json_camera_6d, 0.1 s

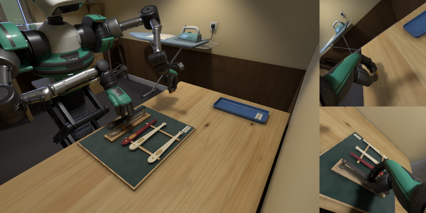R -144 43 771, 0 85 52, 76 34 -55, 16, tips 16 30 125, 24 62 126, 6 61 125, -10 41 62, -21 39 56. L 63 -89 949, 2 84 54, -51 47 -72, 11, tips 15 -33 124, 24 -59 125, 7 -58 125, -10 -41 61, -21 -40 56. Base. Camera 508, -1 -85 -52
{"right": {"position": [-0.144, 0.043, 0.771], "rotation": [0.648, -0.400, 0.648, 0.762, 0.335, -0.554], "gripper": 0.016, "thumb": [0.016, 0.030, 0.125], "index": [0.024, 0.062, 0.126], "middle": [0.006, 0.061, 0.125], "ring": [-0.010, 0.041, 0.062], "little": [-0.021, 0.039, 0.056]}, "left": {"position": [0.063, -0.089, 0.949], "rotation": [0.859, 0.260, -0.441, -0.511, 0.469, -0.720], "gripper": 0.011, "thumb": [0.015, -0.033, 0.124], "index": [0.024, -0.059, 0.125], "middle": [0.007, -0.058, 0.125], "ring": [-0.010, -0.041, 0.061], "little": [-0.021, -0.040, 0.056]}, "base": [0.000, 0.000, 0.000]}

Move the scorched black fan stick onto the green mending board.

{"right": {"position": [-0.131, 0.048, 0.761], "rotation": [0.645, -0.401, 0.651, 0.764, 0.334, -0.552], "gripper": 0.001, "thumb": [0.016, 0.035, 0.123], "index": [0.024, 0.060, 0.125], "middle": [0.006, 0.058, 0.124], "ring": [-0.010, 0.041, 0.061], "little": [-0.021, 0.039, 0.056]}, "left": {"position": [0.063, -0.089, 0.949], "rotation": [0.859, 0.260, -0.441, -0.511, 0.469, -0.720], "gripper": 0.000, "thumb": [0.015, -0.036, 0.124], "index": [0.023, -0.056, 0.125], "middle": [0.007, -0.057, 0.125], "ring": [-0.010, -0.041, 0.061], "little": [-0.021, -0.040, 0.055]}, "base": [0.000, 0.000, 0.000]}
